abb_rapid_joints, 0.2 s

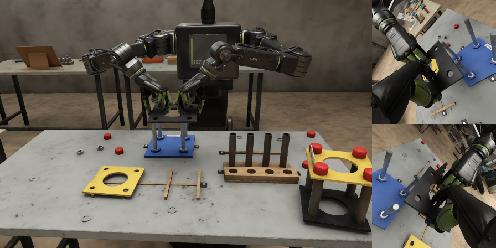R joints 74 52 -65 100 106 -74 -51, 470 -171 1009, 12 1 -99, -4 100 0, 32, tips 15 20 124, 23 68 125, 4 66 125, -10 43 56, -22 42 51. L joints 81 21 -75 94 87 -65 -20, 468 -53 1009, 12 2 -99, -3 100 1, 32, tips 15 -24 124, 23 -70 125, 6 -70 125, -10 -43 55, -22 -42 51. Torso joints 432. Base. Camera 1400 13 1359, -92 -9 -39, -8 100 -3
T_ROB_R: MoveAbsJ [73.8,52.4,-64.7,99.7,105.6,-73.9,-50.8], vmax, fine, tool0;
T_ROB_R: g_MoveTo 31.9;
T_ROB_R: Set_thumb [14.7,20.1,124.3];
T_ROB_R: Set_index [23.2,67.6,125.0];
T_ROB_R: Set_middle [4.2,66.5,125.4];
T_ROB_R: Set_ring [-10.1,42.9,55.8];
T_ROB_R: Set_little [-21.8,41.7,50.8];
T_ROB_L: MoveAbsJ [81.5,21.1,-75.4,94.2,87.4,-65.4,-19.6], vmax, fine, tool0;
T_ROB_L: g_MoveTo 31.5;
T_ROB_L: Set_thumb [14.8,-23.8,124.1];
T_ROB_L: Set_index [22.6,-70.4,125.1];
T_ROB_L: Set_middle [6.2,-70.3,124.9];
T_ROB_L: Set_ring [-10.0,-43.2,55.5];
T_ROB_L: Set_little [-21.8,-41.7,50.8];
Set_torso [431.6];
Set_base [0.0,0.0,0.0];

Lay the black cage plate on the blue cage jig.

T_ROB_R: MoveAbsJ [72.5,59.7,-62.7,110.0,107.4,-72.9,-47.0], vmax, fine, tool0;
T_ROB_R: g_MoveTo 16.8;
T_ROB_R: Set_thumb [19.0,67.0,103.3];
T_ROB_R: Set_index [21.0,44.6,116.1];
T_ROB_R: Set_middle [4.9,43.3,114.2];
T_ROB_R: Set_ring [-10.2,43.2,55.6];
T_ROB_R: Set_little [-21.4,41.7,50.8];
T_ROB_L: MoveAbsJ [82.5,21.4,-76.0,103.0,84.7,-65.7,-10.5], vmax, fine, tool0;
T_ROB_L: g_MoveTo 16.5;
T_ROB_L: Set_thumb [19.8,-69.0,102.2];
T_ROB_L: Set_index [20.9,-46.2,117.0];
T_ROB_L: Set_middle [4.8,-46.9,114.7];
T_ROB_L: Set_ring [-10.1,-43.5,55.2];
T_ROB_L: Set_little [-21.1,-40.9,51.5];
Set_torso [432.6];
